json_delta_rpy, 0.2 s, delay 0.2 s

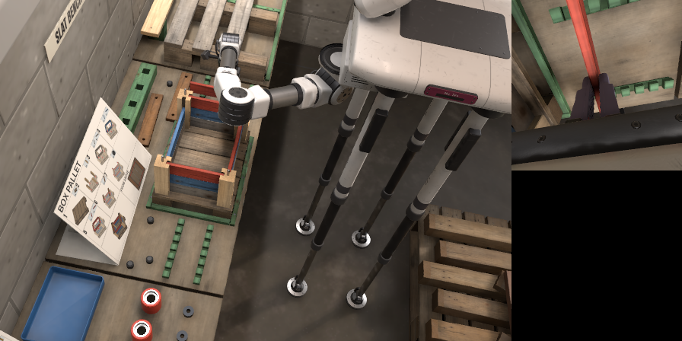R 589 -110 114, 1 0 -100, 1 -100 0, 9. Base. Camera 413 1268 1583, 0 -59 -81, -98 -17 12

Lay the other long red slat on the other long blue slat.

{"arm": {"position": {"x": 15.9, "y": 17.6, "z": 45.7}, "rotation": {"roll": 0.0, "pitch": -0.3, "yaw": 6.5}, "grip": 0.00}}
